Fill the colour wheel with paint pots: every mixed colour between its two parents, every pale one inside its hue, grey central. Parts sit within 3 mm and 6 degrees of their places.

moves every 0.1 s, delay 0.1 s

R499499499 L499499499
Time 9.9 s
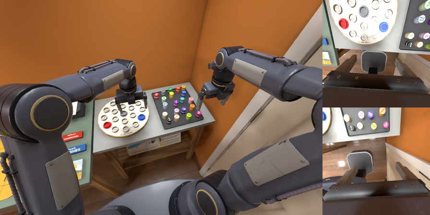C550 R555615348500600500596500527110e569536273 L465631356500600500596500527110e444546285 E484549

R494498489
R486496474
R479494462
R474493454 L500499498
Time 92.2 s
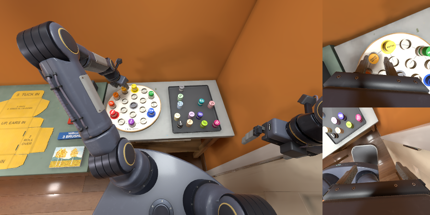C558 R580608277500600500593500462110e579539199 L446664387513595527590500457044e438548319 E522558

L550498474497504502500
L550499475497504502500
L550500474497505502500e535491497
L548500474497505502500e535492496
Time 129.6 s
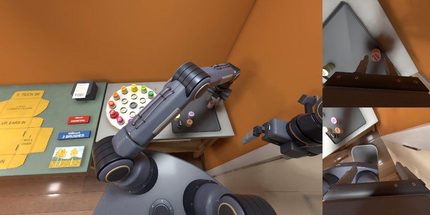C558 R580608276500600500593500462110e578539199 L577670362500600500577500436044e522578318 E522558

L500520500500500500479
L499515500
L499507500
hold
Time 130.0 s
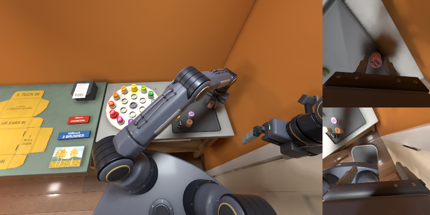C558 R580608276500600500593500462110e578539199 L577677362500600500577500436042e523582319 E522558

L499500499
L498499499500500500490
L498499499500500500490
L499499500500500500490
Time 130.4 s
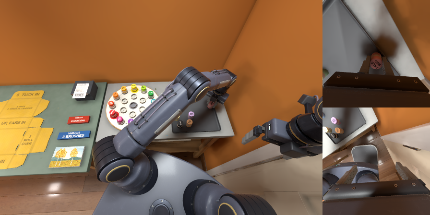C558 R580608276500600500593500462110e578539199 L577677362500600500577500436031e523582319 E522558

hold
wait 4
L498499499
hold
hold
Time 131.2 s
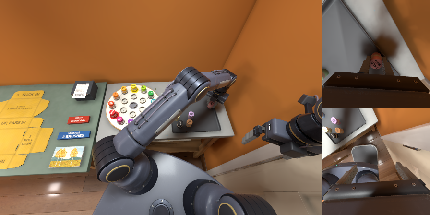C558 R580608276500600500593500462110e578539199 L577677362500600500577500437031e523582319 E522558

hold
L499486500
L497472500
L490462499
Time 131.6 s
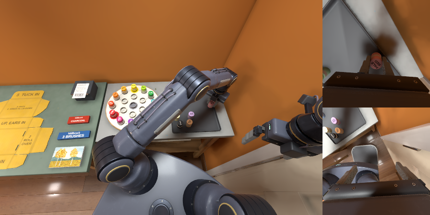C559 R580608276500600500593500462110e578539199 L576672362500600500577500437031e521578318 E522558

L480460498500499500500
L465469497500497500500e478461491
L451484496500496500500e474462492
L444493496500496500500
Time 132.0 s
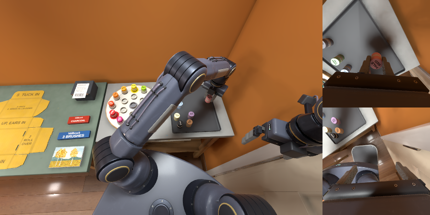C558 R580608276500600500593500462110e578539199 L562659362500600500580500439031e512562315 E522558

L444497495500496500500
L445499496500495501500
L443500496500495501500
L444500496500495500500
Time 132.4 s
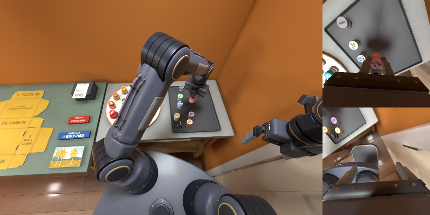C558 R580608276500600500593500462110e578539199 L538659360500600501584500445031e498550314 E522558

L443499495500494500500
L442499495500494500500
L444499496499495500500
L444499496499494501500
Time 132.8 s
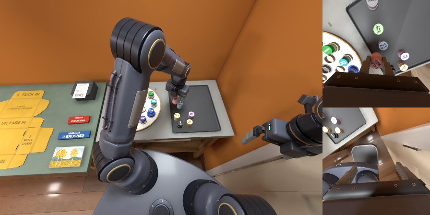C558 R580608276500600500593500462110e578539199 L514659358501600500588499452031e484543313 E522558

L443500496500494501500
L445500496500495500500
L445499495500495500500
L443499495500495501500
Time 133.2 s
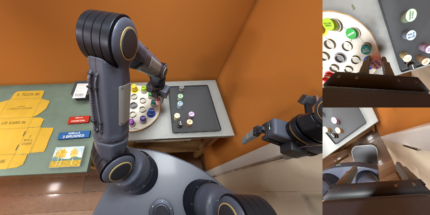C558 R580608276500600500593500462110e579539199 L489659357501600500592499460031e470539311 E522558

L444499496500495501500
L445499496500495500500
L445500496500495500500
L445501496500495500500
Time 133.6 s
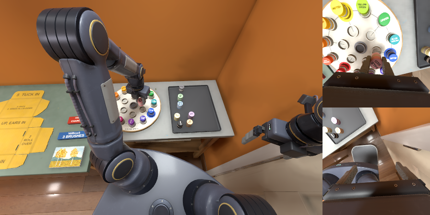C558 R580608277500600500593500462110e579539199 L465659355501600500594499467031e457537309 E522558

L446504496500496501500
L454511496500497501500
L463518497500498500500
L477521498
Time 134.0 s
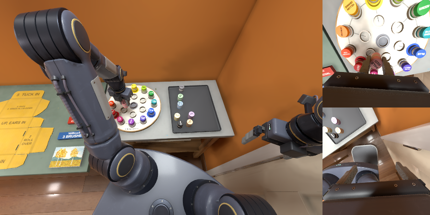C558 R580608277500600500593500462110e579539199 L445664354500600500596499472031e449540311 E522558

L491519499
L499510499
hold
hold
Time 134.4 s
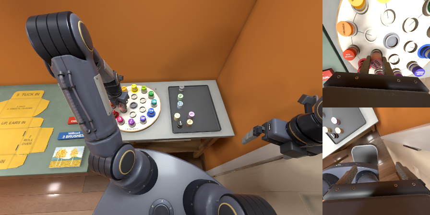C558 R580608277500600500593500462110e579539199 L442669354500600500596500472031e448542316 E522558

L500499499500499500500
hold
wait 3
L501500499
hold
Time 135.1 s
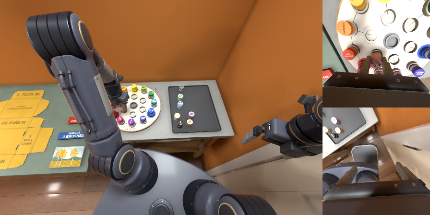C558 R580608277500600500593500462110e579539199 L442669354500600500596500473031e449542316 E522558

hold
hold
L500502499
L501506499
L500510499
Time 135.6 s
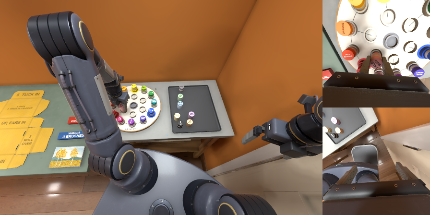C558 R580608277500600500593500462110e579539199 L443670354500600500596500473031e449543317 E522558

L500512499
L500509500
hold
hold
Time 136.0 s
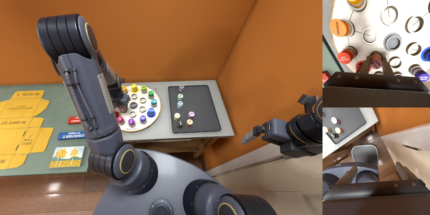C558 R580608277500600500593500462110e579539199 L443674354500600500596500473031e449545320 E522558

L500500499501500500513
hold
hold
hold
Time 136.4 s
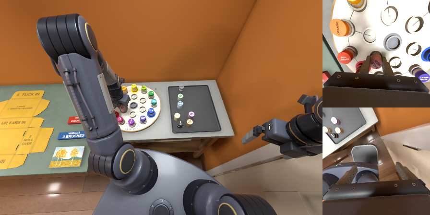C558 R580608277500600500593500462110e579539199 L443674354500600500596500473031e449545320 E522558

hold
hold
hold
hold
L500485500e504492489
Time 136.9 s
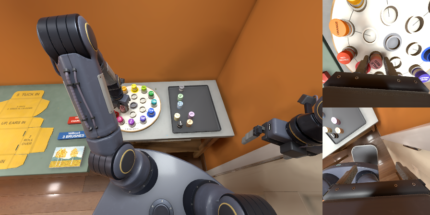C558 R580608277500600500593500462110e579539199 L443674353500600500596500473044e449545320 E522558

L503472499
L519473495500502500500
L535482490500504500500
L545490489500505500500
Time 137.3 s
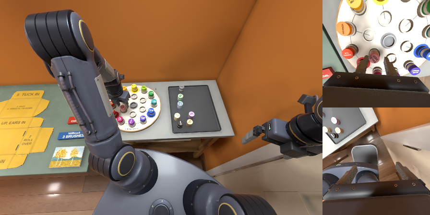C558 R580608277500600500593500462110e579539199 L449665352500600500596500471044e453539311 E522558

L548496488500505500500
L549499487499506500500
L549500487499507500500
L550500487500507500500
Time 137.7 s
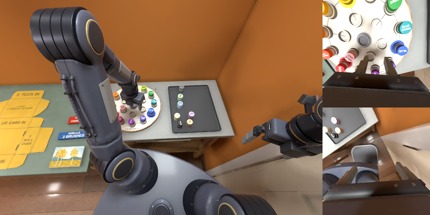C558 R580608277500600500593500462110e579539199 L470663347500600500593500462044e462537308 E522558

L549500488500507500500
L549500488500508499500
L549499488500508499500
L550499488500507499500
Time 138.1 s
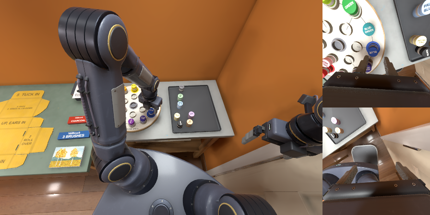C558 R580608277500600500593500462110e579539199 L492663342500600500588500452044e474537307 E522558

L548500488500507500500
L550500488500507500500
L550500487500507499500
L548500488500507499500e530507492
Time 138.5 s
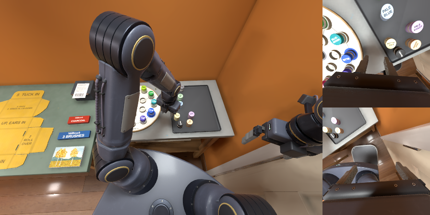C558 R580608277500600500593500462110e578539199 L513664337499600500582501443044e487540305 E522558

L548501488500506499500e531509492
L544504489500505500500
L537506490500504500500
L526508493
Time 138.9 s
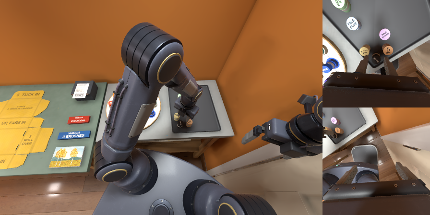C558 R580608277500600500593500462110e578539199 L533665332499600500577501436044e499544302 E522558

L516509496500501499500
L506506498
hold
hold
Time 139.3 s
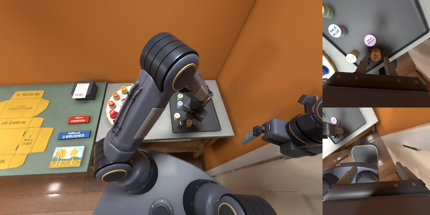C558 R580608277500600500593500462110e578539199 L540668331500600500576500435044e503546302 E522558

hold
hold
L498499500
L497499500
hold
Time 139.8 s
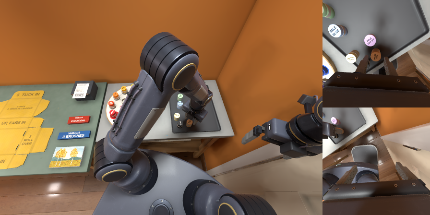C558 R580608277500600500593500462110e578539199 L539668331500600500576500435044e503546302 E522558

hold
hold
L499506500
L499513500
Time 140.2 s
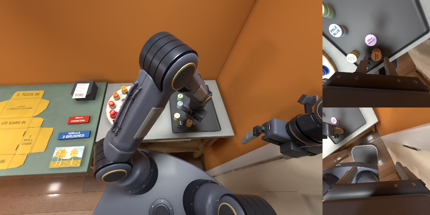C558 R580608277500600500593500462110e578539199 L539669331500600500576500435044e503547303 E522558

L499518499
L499520499500500500479
L499515499
L499507500
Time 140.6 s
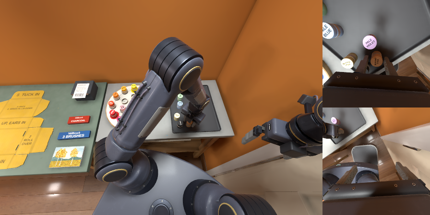C558 R580608277500600500593500462110e578539199 L539677331499600500576500435044e508551305 E522558

hold
L499500499
L499500499500500499468
hold
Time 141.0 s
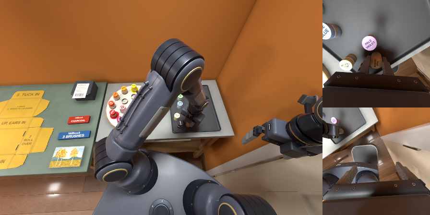C558 R580608277500600500593500462110e578539199 L539678331500600500576500435031e508552306 E522558

hold
hold
L499487499
L498474500
L493463502501499500500
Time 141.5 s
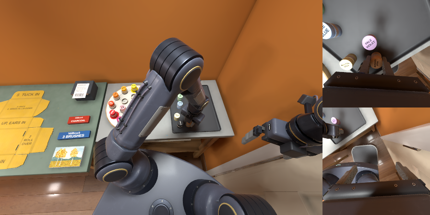C558 R580608277500600500593500462110e578539199 L539674331500600500576500435031e504548304 E522558

L484460505500498500500
L470470511500496500500
L457482517500495501500
L450492519500494500500
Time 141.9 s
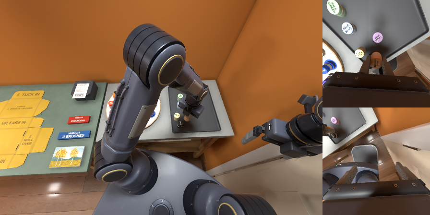C558 R580608277500600500593500462110e578539199 L530660335500600500579500439031e491540302 E522558

L449498519500493500500
L449500519500493500500
L449499519500492501500
L450499519500492501500
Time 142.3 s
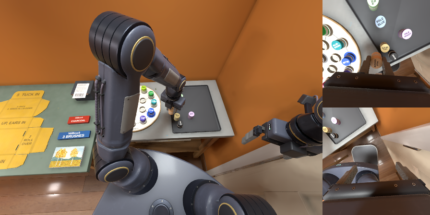C558 R580608277500600500593500462110e578539199 L508659343501600500585499447031e478538306 E522558

L451500519500492500500
L450500519501492500500
L449499519501492500500
L450499519500492500500e481502506
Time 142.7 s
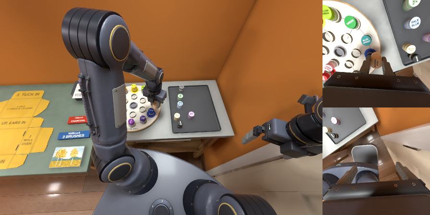C558 R580608277500600500593500462110e579539199 L489659351500600500590500457031e469537308 E522558

L450499519500492501500
L451499519500493501500
L449500520500493500500
L450502519500493500500
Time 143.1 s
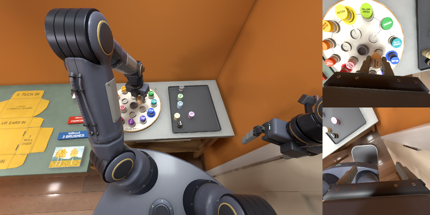C558 R580608277500600500593500462110e579539199 L464659361500600500595500469031e459539313 E522558

L451504518501494500500
L458512516501495501500
L468519512500497501500
L483520506500498500500
